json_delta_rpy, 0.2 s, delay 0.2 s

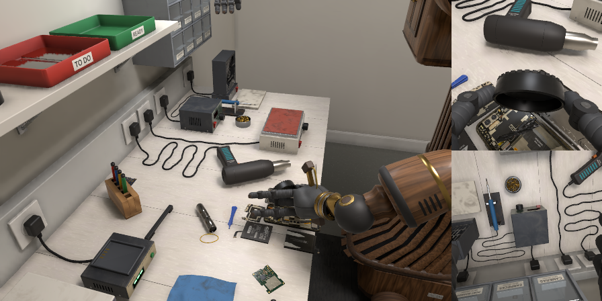R 703 30 1181, -7 12 -99, 3 99 12, 126, tips 0 -75 145, 23 74 147, 0 74 147, -23 74 147. L 435 485 823, 64 -64 -42, -72 -69 -6, 61, tips 0 42 145, 23 -103 129, 0 -37 148, -23 -103 129. Camera 370 1184 1402, 26 -80 -54, -96 -29 -3

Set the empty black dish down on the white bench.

{"left": {"position": {"x": 3.0, "y": -3.8, "z": 3.7}, "rotation": {"roll": 4.5, "pitch": 4.0, "yaw": -0.1}, "grip": 0.37}}
